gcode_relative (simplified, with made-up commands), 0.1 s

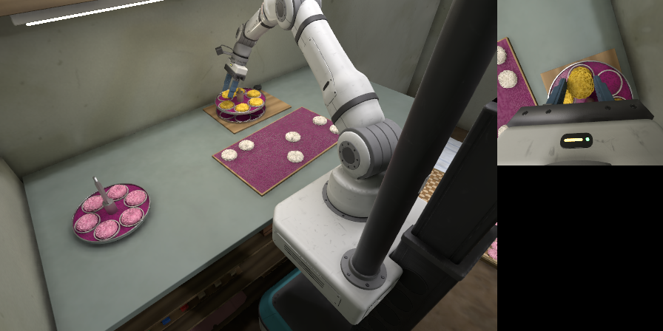R 739 -57 922, 9 41 -91, 97 -23 0, 52. Base. Camera -183 499 1469, 61 -42 -67, -60 -80 -4

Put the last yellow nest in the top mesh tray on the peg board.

G91 G1 X16.2 Y-6.4 Z-3.7 A0.0 B-0.1 C-2.8 S49.9
